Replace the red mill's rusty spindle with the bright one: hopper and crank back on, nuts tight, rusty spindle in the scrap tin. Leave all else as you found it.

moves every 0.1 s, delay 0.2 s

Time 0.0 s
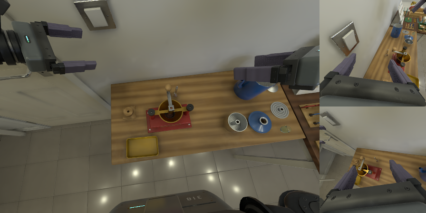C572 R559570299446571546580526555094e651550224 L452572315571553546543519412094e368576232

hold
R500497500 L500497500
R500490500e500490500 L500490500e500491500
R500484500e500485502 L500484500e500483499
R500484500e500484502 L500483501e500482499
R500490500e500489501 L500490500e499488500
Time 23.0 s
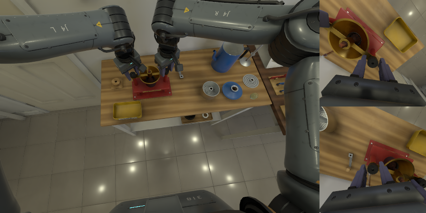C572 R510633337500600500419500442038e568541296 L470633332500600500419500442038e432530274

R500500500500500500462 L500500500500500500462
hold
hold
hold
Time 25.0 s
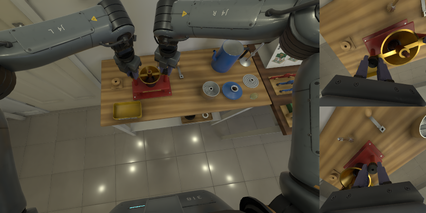C572 R510633337500600500597500476027e564534293 L470633332500600500597500476028e425542277

R500500500500447500500e501500500 L500499500500447499500e500499499
R500500500500447500500e501499499 L500499500500447499500
R500500500500447500500e501500500 L500499500500447500500e499500500
R500500500500447500500e501500500 L500499500500447500500e500499500
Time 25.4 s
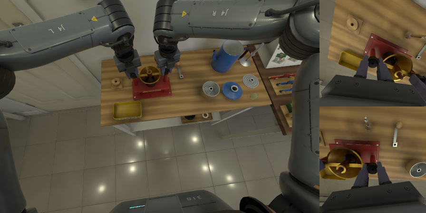C572 R510633337500600500584500554027e564534293 L470633332500600500584500554028e425542277

R500500500500447500500e500499499 L500499500500447500500e500498499
R500500500500447500500e501499500 L500499500500447500500e500498499
R500500500500447500500e501500500 L500499500500447500500e499499500
R500500500500447500500e500499500 L500499500500447500500e500498499
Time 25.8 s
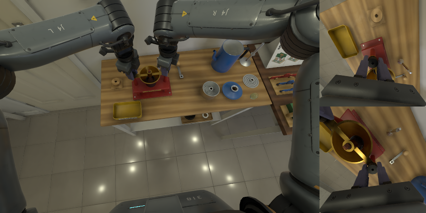C572 R510633337500600500518500598027e564534293 L470633332500600500518500598028e425542277

R500500500500447500500e500500500 L500499500500447500500e499501500
R500500500500447500500 L500499500500447500500e499501500
R500500500500447500500 L500499500500447500500e500500500
R500500500500447500500 L500499500500447500500e500498499
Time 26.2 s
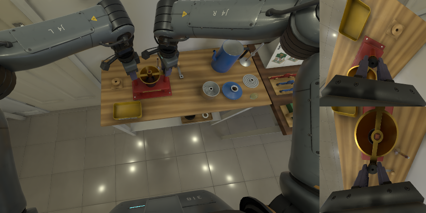C572 R510633337500600500441500580027e564533293 L470633332500600500441500580028e425542277

R500500500500459500500 L500499500500459500500
R500500500500481500500 L500499500500481500500
L500499500500495500500
hold
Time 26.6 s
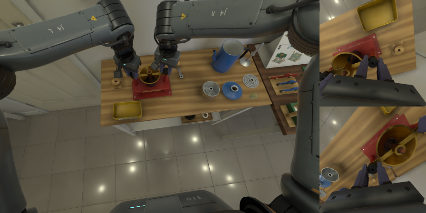C572 R510633337500600500406500535027e561528290 L470633332500600500407500536028e425543277

R500500500500500500500
R500500500500500500510 L500499500500500500510
hold
hold
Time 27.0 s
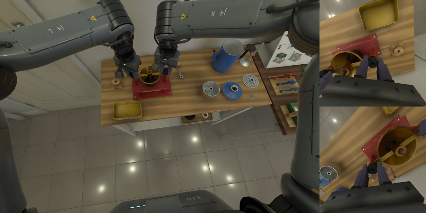C572 R510633337500600500406500535027e561528290 L470633332500600500406500535028e425543277

hold
hold
hold
R500499500500512500500 L500500500500513500500
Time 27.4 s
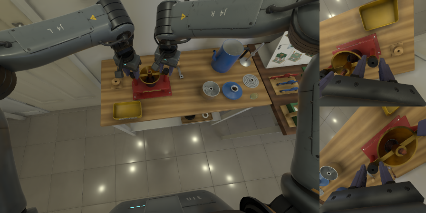C572 R510633337500600500406500535037e561529290 L470633332500600500406500535038e425543277

R500499500500534500500 L500500500500534500500e504490498
R501500501500548500500 L500500500500548500500
R501501500500552500500 L500500500500552500500
R500500500500553500500 L500500500500553500500e508486497
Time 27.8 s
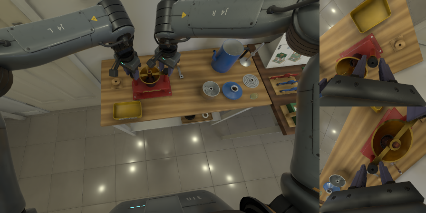C572 R510633337500600500430500572037e563532292 L470633332500600500430500572038e426539277

R500500500500553500500 L500500500500553500500
R500500500500552500500 L500500500500553500500
R500500500500553500500 L500500500500553500500e503494498
R500500500500553500500 L500499500500553500500e499499499
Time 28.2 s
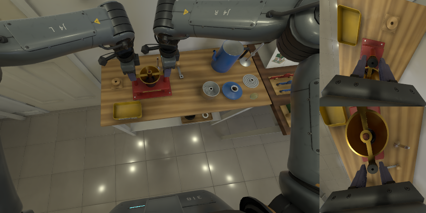C572 R510633337500600500505500600037e567538295 L470633332500600500505500600038e430534275

R500501500500553500500 L500500500500553500500e498501500
R500500500500552500500e501505501 L500500500500552500500e499500500
R500500500500553500500e498497499 L500500500500552500500e499501500
R499500500500553500500 L500500500500553500500e500500500
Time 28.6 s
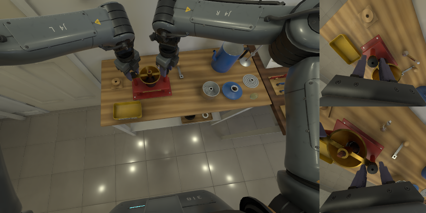C572 R510633337500600500576500565037e568542296 L470633332500600500576500565038e430534275

R500500500500553500500e499501500 L500500500500553500500e500499500
R500500500500553500500e500500500 L500500500500553500500e499500500
R500500500500553500500e499498500 L500500500500553500500e500499499
R500500500500553500500e499499500 L500500500500553500500e500499499
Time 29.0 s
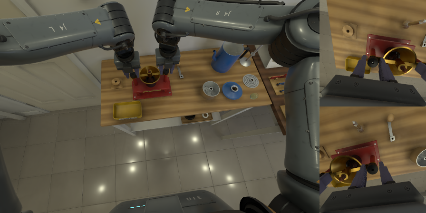C572 R510633337500600500599500489037e568542296 L471633332500600500599500489038e429534275

R500500500500553500500e500500500 L500500500500553500500e499500500
R500500500500553500500e500501500 L500500500500553500500e500500500
R500500500500553500500e500501500 L500500500500553500500e501499500
R500500500500553500500e500499500 L500500500500553500500e500500500
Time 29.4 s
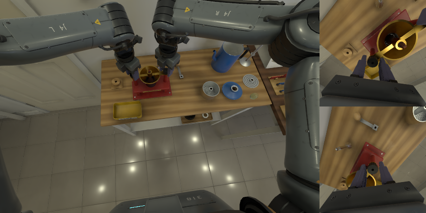C572 R510633337500600500560500420037e568542296 L470633332500600500561500420038e430533275

R500500500500553500500e500500500 L500500500500553500500e500499500
R500500500500553500500e500499500 L500500500500553500500e501498499
R500500500500552500500e500498499 L500500500500553500500
R500499500500553500500e500500500 L500500500500553500500
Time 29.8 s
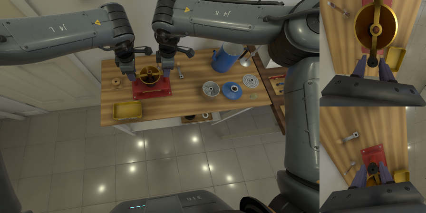C572 R510633337500600500473500404037e568542296 L470633332500600500473500404038e430533275

R500500500500553500500e501501500 L500500500500553500500
R500500500500541501500e500499500 L500500500500541500500
R500500500500519500500 L500500500500519500500
hold
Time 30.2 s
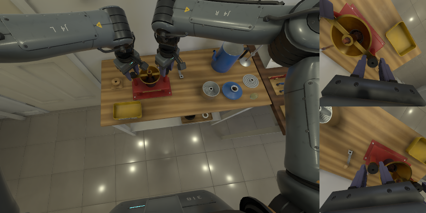C572 R510633337500600500421500439037e568542296 L470633332500600500421500439038e433528273

hold
R500500500500500500463 L500500500499500500463
hold
hold
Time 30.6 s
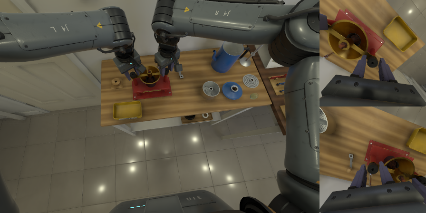C572 R510633337500600500419500442037e568542296 L470633332500600500418500442038e434528273

hold
hold
hold
R500500500500488500500 L500500500501487500500
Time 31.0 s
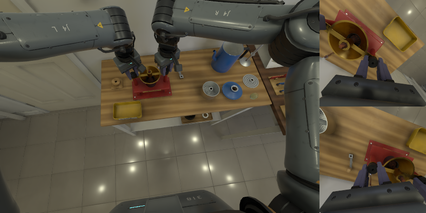C572 R510633337500600500419500442027e568542296 L470633332500600500418500442027e434528273

R500500500500466500500 L500500500500466500500
R500500500500452500500e496487496 L500500500500452500500
R500500500500448500500 L500500500500448500500
R500500500500447500500 L500500500500447500500
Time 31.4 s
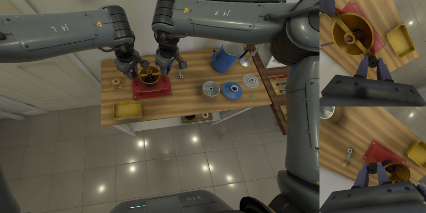C572 R510633337500600500451500413027e567539295 L470633332500600500451500413027e431531274

R501500500500447500500e493486494 L500500500500447500500
R501500500500447500500e496491496 L500500500500447500500
R501500500500447500500e499498499 L500500500500447500500
R500500500500447500500e499499500 L500499500500447500500
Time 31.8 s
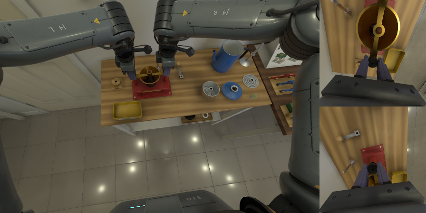C572 R510633337500600500530500405027e565534293 L471633332500600500530500405027e428537276

R500500500500447500500e500500500 L500499500500447500500
R500500500500447500500e500500500 L500499500500447500500e496507501
R501500500500447500500e500500500 L500499500500447500500e499502500
R500500500500447500500e500500500 L500499500500447500500e500499500
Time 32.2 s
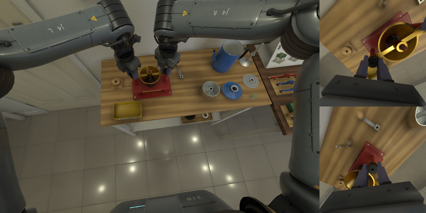C572 R510633337500600500590500457027e564533293 L470633332500600500590500457027e425542277

R500500500500447500500e500500500 L500499500500447500500e500500500
R500500500500447500500e500499500 L500499500500447500500e500498499
R500500500500447500500e500500500 L500499500500447500500e501498500
R500500500500447500500e502502501 L500499500500447500500e500499500
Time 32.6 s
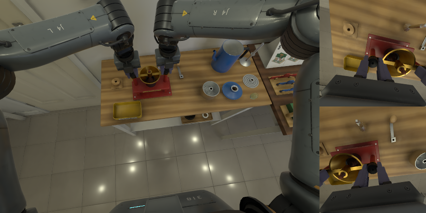C572 R510633337500600500593500536027e564533293 L470633332500600500593500536027e425542277

R500500500500447500500 L500499500500447500500e500501500
R500500500500447500500e500499499 L500499500500447500500e500501500
R500500500500447500500e503503501 L500499500500447500500e501499500
R500500500500447500500 L500499500500447500500e500499500
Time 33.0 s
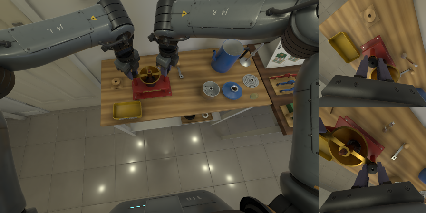C572 R510632337500600500528500596027e564533293 L470633332500600500528500596027e425542277

R500500500500447500500e500498500 L500499500500447500500e501498499
R500500500500447500500e503503502 L500499500500447500500e501499499
R500500500500447500500 L500499500500447500500e500500500
R500499500500447500500 L500499500500447500500e499501500
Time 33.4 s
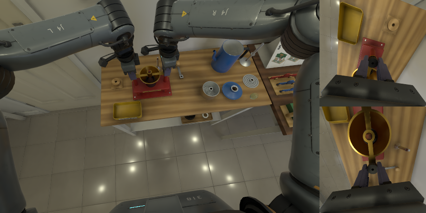C572 R510633337500600500458500591027e564533293 L470633332500600500458500591027e425542277

R500499500500447500500e495490495 L500499500500447500500e499501500
R500499500500459500500 L500499500500459500500
R500499500500481500500 L500499500500481500500
hold
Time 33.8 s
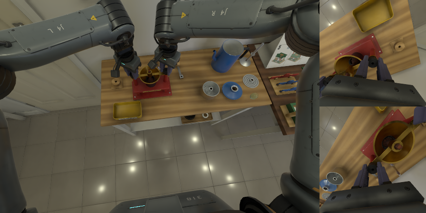C572 R510633337500600500408500539027e562530291 L470633332500600500408500539027e425543277

hold
hold
hold
hold
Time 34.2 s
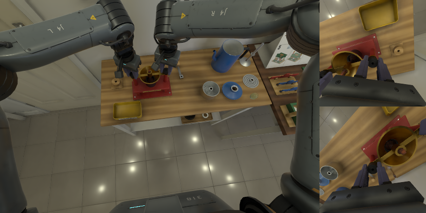C572 R510633337500600500406500535027e562529291 L470633332500600500406500535027e425543277

L501498500
hold
hold
R500500500500499500510 L501498500500500500510
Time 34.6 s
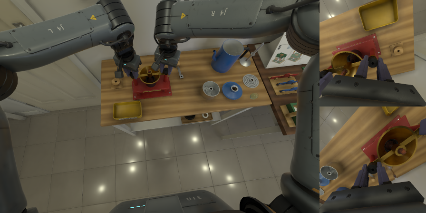C572 R510633337500600500406500535027e562529291 L470633332500600500406500535027e425543277

hold
hold
L500499500
R500500500500513500500 L499501500500512500500
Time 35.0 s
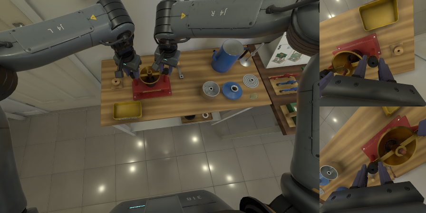C572 R510633337500600500406500535037e562529291 L471632332500600500406500535037e425543277

R500500500500534500500 L500501500500534500500e503491498
R500500500500548500500 L500500500500548500500
R500500500500553500500 L500500500500552500500
R500500500500553500500 L500500500500553500500e506486496
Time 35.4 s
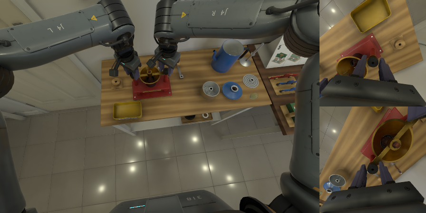C572 R510633337500600500430500572037e564533292 L471632332500600500430500572037e426540277

R501500500500553500500 L500499500500553500500
R500500500500553500500 L500500500500553500500
R500500500500553500500 L500500500500553500500
R500500500500553500500 L499500500500553500500e502496499
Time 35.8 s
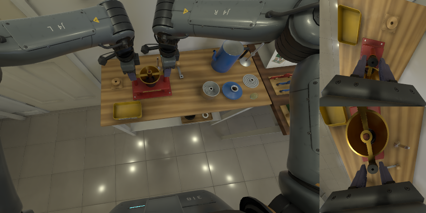C572 R510632337500600500505500600037e567539295 L471632332500600500505500600037e429534275

R500500500500553500500e503506502 L500500500500553500500e499501500
R500500500500553500500e501501500 L500500500500553500500e499502500
R500500500500552500500e500498499 L500500500500553500500e500500500
R500500500500552500500e500500500 L500500500500553500500e500499500
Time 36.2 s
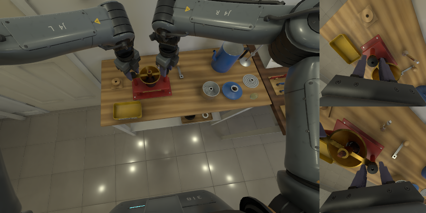C572 R510632337500600500576500565037e568542296 L471632332500600500576500565037e430533275

R500499500500553500500e499499500 L500500500500552500500e499500500
R500500500500553500500e499499500 L500500500500553500500e500499499
R500500500500553500500e499500500 L500500500500553500500e500498499
R500500500500553500500e500501500 L500500500500553500500e499500500
